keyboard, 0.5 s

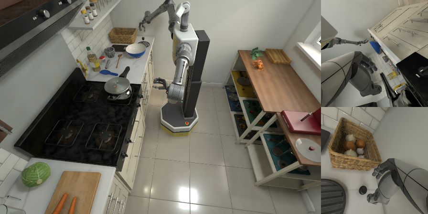R -258 881 2118, 1 100 0, -76 1 65, 58, tips 13 15 134, 25 90 136, 7 89 135, -11 43 71. L -67 923 1045, -99 0 10, -10 0 -99, 46, tips 13 -19 134, 25 -82 135, 7 -82 135, -12 -83 131. Base. Camera 1935, -1 77 64, 100 1 0

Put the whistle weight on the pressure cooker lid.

R> a6 f57 w16 z3 index 0 -1 0 L> x1
